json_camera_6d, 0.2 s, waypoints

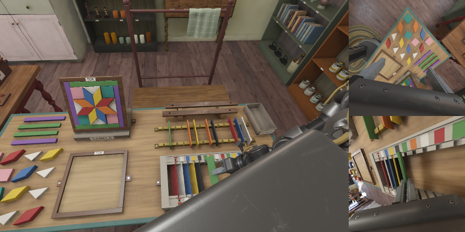R 177 240 721, -60 46 65, 80 26 54, 5. L -696 43 404, 0 60 80, -56 -66 50, 110. Camera 804, 3 -60 -80
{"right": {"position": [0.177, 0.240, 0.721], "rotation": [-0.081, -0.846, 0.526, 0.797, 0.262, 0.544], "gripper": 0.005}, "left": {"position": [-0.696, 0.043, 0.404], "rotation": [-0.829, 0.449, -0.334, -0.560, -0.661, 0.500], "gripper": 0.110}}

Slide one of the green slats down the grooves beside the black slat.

{"right": {"position": [0.176, 0.247, 0.728], "rotation": [-0.080, -0.845, 0.528, 0.795, 0.266, 0.545], "gripper": 0.000}, "left": {"position": [-0.696, 0.043, 0.406], "rotation": [-0.828, 0.449, -0.336, -0.560, -0.657, 0.504], "gripper": 0.110}}
